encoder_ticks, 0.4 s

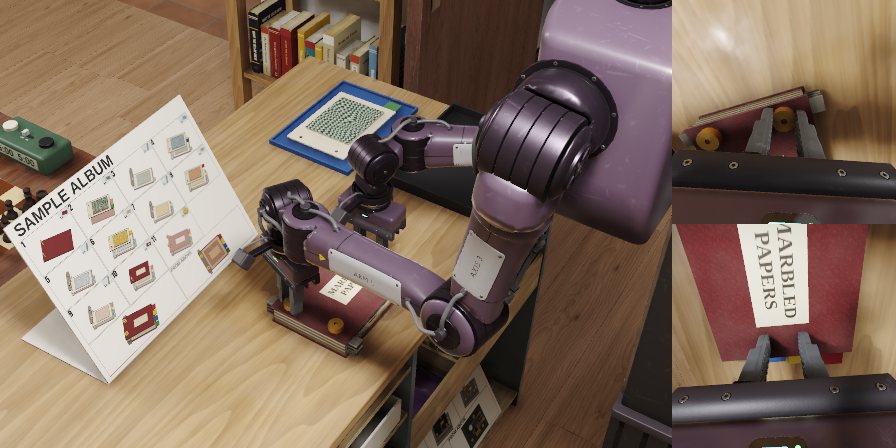R joints 9 -1 -23 79 -40 -87 -27, 431 -31 50, 0 0 -100, 100 0 0, 30. L joints 7 0 -8 81 -23 -88 -82, 476 144 54, 0 0 -100, 93 -38 0, 23. Torso joints 927. Base. Camera -226 1040 1204, 43 -63 -65, -83 -56 0
2147,2031,1784,2949,1592,1060,1746,30,2132,2045,1956,2972,1792,1041,1120,23,927,0,0,2048

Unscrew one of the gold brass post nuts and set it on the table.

2149,2033,1781,2944,1594,1065,1746,30,2120,2033,1917,2985,2060,1036,1470,0,927,0,0,2048
